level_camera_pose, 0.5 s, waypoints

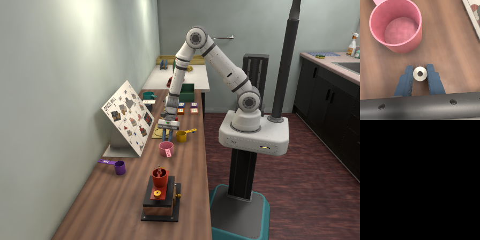R -90 687 1096, -15 85 -50, -96 0 29, 23. Base. Camera 704, -1 45 89, 100 2 0
R477672524485585450404500529023 B500500500

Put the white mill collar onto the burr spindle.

R477663521485585450404500529017
